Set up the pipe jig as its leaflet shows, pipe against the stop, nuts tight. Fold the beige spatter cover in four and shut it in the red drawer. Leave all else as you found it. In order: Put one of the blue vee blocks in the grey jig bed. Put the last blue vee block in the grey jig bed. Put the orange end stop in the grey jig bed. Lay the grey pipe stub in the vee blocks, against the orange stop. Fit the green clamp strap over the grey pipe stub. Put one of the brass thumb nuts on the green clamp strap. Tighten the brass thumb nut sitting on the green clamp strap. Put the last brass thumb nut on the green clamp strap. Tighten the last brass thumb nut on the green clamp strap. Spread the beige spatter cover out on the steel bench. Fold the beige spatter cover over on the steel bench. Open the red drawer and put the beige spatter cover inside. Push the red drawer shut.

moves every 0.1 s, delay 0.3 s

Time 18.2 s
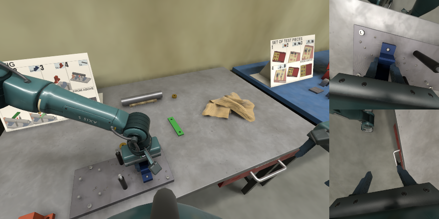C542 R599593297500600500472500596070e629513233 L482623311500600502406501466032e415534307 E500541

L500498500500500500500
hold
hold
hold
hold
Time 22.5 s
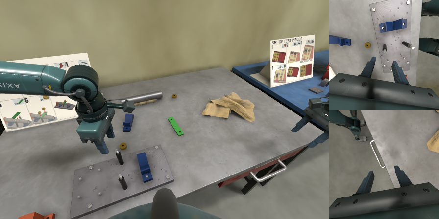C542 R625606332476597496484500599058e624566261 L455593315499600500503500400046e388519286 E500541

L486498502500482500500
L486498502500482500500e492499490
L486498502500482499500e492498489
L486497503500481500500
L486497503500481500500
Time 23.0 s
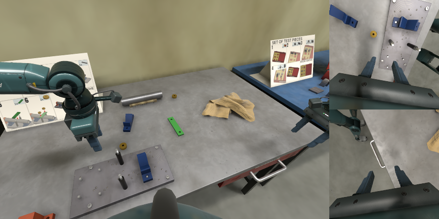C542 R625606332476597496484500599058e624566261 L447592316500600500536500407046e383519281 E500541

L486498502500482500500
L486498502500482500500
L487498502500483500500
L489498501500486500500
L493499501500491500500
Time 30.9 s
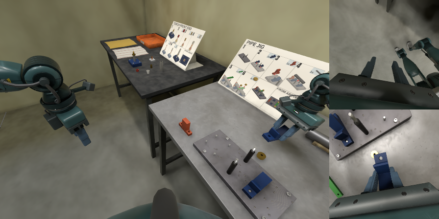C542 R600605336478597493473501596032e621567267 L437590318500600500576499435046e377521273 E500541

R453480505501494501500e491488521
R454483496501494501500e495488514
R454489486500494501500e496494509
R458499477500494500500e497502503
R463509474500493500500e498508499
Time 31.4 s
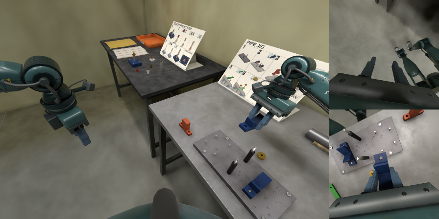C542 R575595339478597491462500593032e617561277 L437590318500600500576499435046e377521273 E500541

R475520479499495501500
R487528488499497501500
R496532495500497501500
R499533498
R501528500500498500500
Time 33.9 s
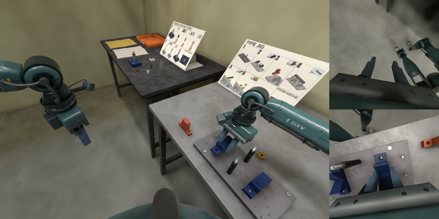C542 R555617329481598489450500587032e614570277 L437590318501600500576499435046e377521273 E500541

R500504500
R500504500
R500504500
R500504500
R500504500
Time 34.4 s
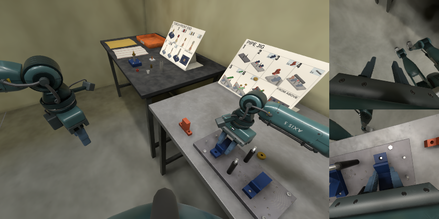C542 R555620329481597489450500587032e613571277 L437590318501600500576499435046e377521273 E500541

R500504499
hold
R500498500
hold
hold
hold
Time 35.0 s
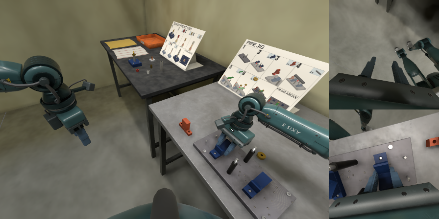C542 R555621329480597489450500587032e613572277 L437590318501600500576499435046e378521273 E500541

hold
hold
R500500499500500500514
hold
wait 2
R500498500
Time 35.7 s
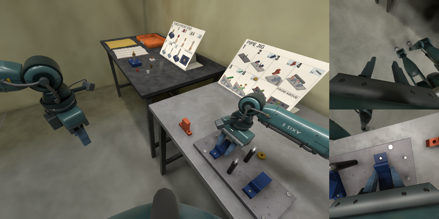C542 R555621329480597489450500587044e613572277 L437590318501600500576499435046e377521273 E500541

R500486500
R500473501
R499461501
R499455501500501500500
R496459504500504499500
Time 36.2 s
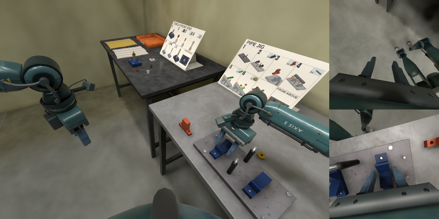C542 R555615329481597489450500587046e614570277 L437590318501600500576499435046e377521273 E500541

R493469507500507499500
R490484509500512498500
R490495511500516498500
R489502512500517498500
R489504513500518498500
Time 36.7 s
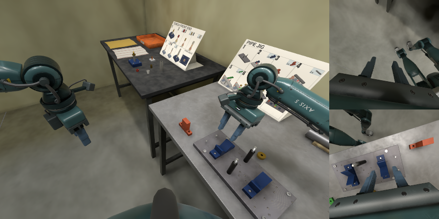C542 R552597332481598492460500592046e612565283 L437590318501600500576499435046e378521273 E500541

R487504513501518497500
R488504513501518497500
R488504513501517498500
R488504513501517498500
R488504512500517497500
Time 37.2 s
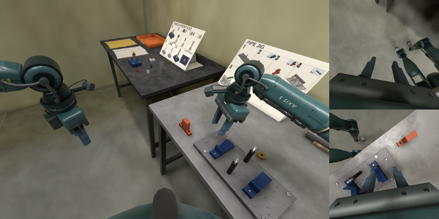C542 R546599338484599498492501600046e606566288 L437590318501600500576499435046e378521273 E500541

R488504512500518497500
R488504513501518498500
R488504513500517498500
R488504512499517498500
R489505512499517498500
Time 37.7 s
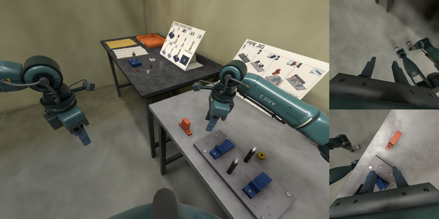C542 R540601345489599502525500597046e598567294 L437590318501600500576499435046e378521273 E500541

R489504512499518498500
R488504512499518498500
R488504512499517498500
R488504512499517498500
R488504512499518498500
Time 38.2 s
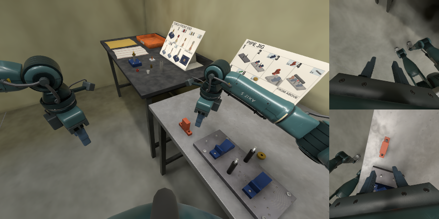C542 R533603352494600503555501584046e589568299 L437590318501600500576499435046e377521273 E500541

R488504512499518498500
R488504512499517498500
R489503511499516498500
R490503509499514498500
R493502508500511499500
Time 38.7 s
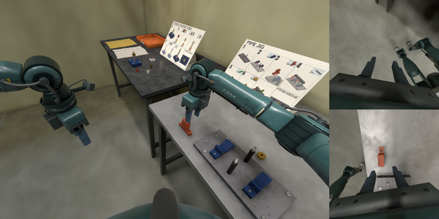C542 R527606358498600501579501561046e578567304 L437590318501600500576499435046e378521273 E500541

R496501504500506500500
hold
R500500500
hold
hold
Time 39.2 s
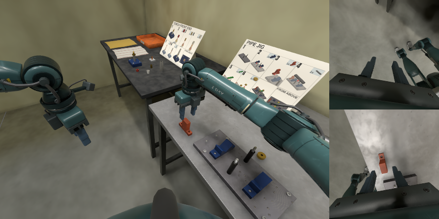C542 R523607361500600500588500548046e572566306 L437590318501600500576499435046e377521273 E500541

R500512497500499500500
R499523495500498500500
R499525496
R500521498
R500519500
R500517500
R500510500
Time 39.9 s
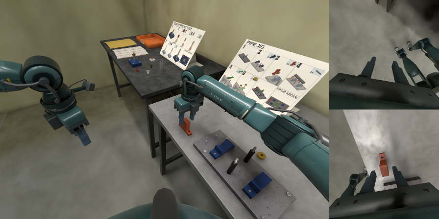C542 R523615360500600500587500549046e573570304 L437590318501600500576499435046e377521273 E500541

hold
hold
R500500500
R500500500500500500460
R500500500500500500460
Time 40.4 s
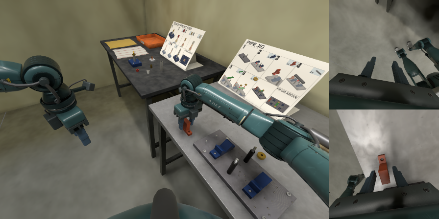C542 R523621360500600500587500549046e573572303 L437590318501600500576499435046e377521273 E500541

R500500500500500500460
R500500500500500500467
hold
hold
hold
hold
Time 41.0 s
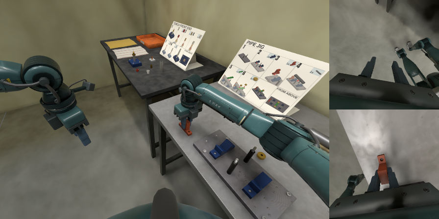C542 R523621360500600500587500549020e573572303 L437590318501600500576499435046e377521273 E500541

R500487500
R501474499500501500500
R504468498501506500500e505493502
R507472494501511500500e509496499
R510478492500515500500e513494499
R512483492500518500500e517491498
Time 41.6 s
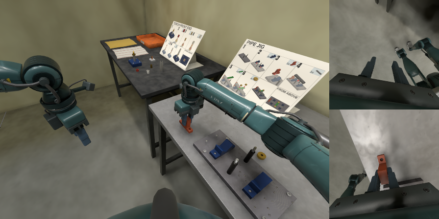C542 R524613359500600500589500546020e574570304 L437590318501600500576499435046e378521273 E500541

R513486491500519500500e519489498
R513486491500519500500e520488497
R513487490500518500500e519488497
R513486491500518501500e519487496
R513486491500519501500e518486496
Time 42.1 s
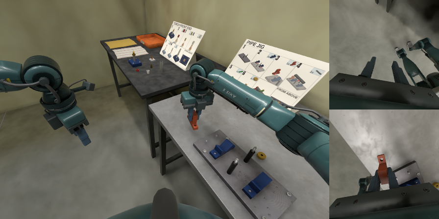C542 R530604354501600500599499515020e583565303 L437590318501600500576499435046e377521273 E500541

R513486491500519500500e518484496
R513487490499518500500e517484496
R513486491500518500500e516486495
R513487491500519500500e515489494
R513488491500519500500e514490494
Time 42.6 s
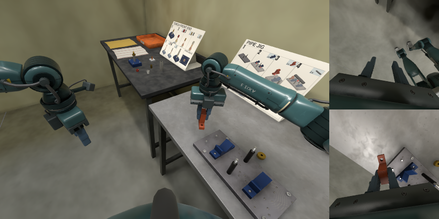C542 R538597349500600500598500481020e593558301 L437590318501600500576499435046e377521273 E500541

R512490492500519500500e513489494
R511493492500518500500e511493494
R509496493500518500500e509498494
R508501494500518500500e508501494
R508509494500519500500e508504493
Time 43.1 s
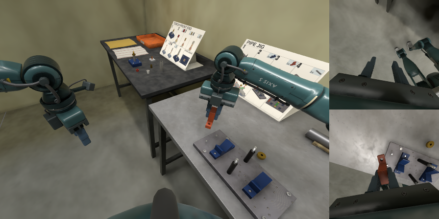C542 R544592345500600500586500448020e600553297 L437590318501600500576499435046e377521273 E500541

R507519495500518500500e508508492
R504528497500518500500
R502532498500517500500
R500529499500514500500
R500522500500510500500
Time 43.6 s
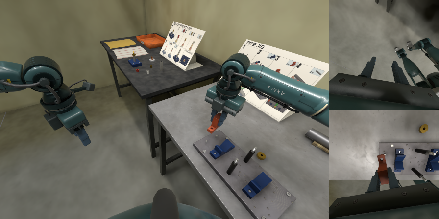C542 R548600342500600500563500422020e604556294 L437590318501600500576499435046e377521273 E500541

R499511500500505500500
hold
hold
R500498499500500500500
hold
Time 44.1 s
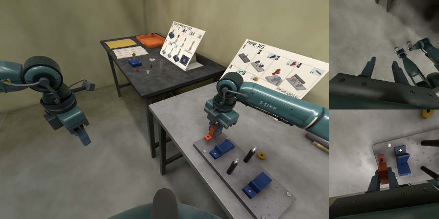C542 R548610342500600500550500413020e604561292 L437590318501600500576499435046e377521273 E500541

hold
R500499500
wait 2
R500501500500500501500
R499503499500501501500
R499504499500501501500
R499504499
R500504500
